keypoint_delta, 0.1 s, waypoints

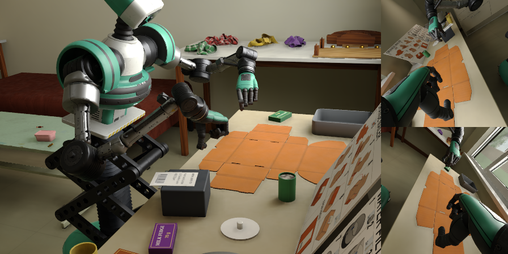R 35 485 1183, 7 99 9, 63 -12 77, 31, tips 16 15 107, 16 79 107, 6 43 75, -10 40 66, -21 39 60. L 161 483 1487, -3 99 -12, 13 12 98, 30, tips 16 -16 108, 16 -79 107, 6 -43 75, -10 -40 66, -21 -39 60. Base. Camera 1311, -2 34 94, 100 6 0

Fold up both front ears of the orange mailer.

R500530509498501498502499506t500500500i500500500m500500499r500500499l499500500 L501530500498500495498500505t500500500i500500500m500499500r500500499l499500500 B500500500
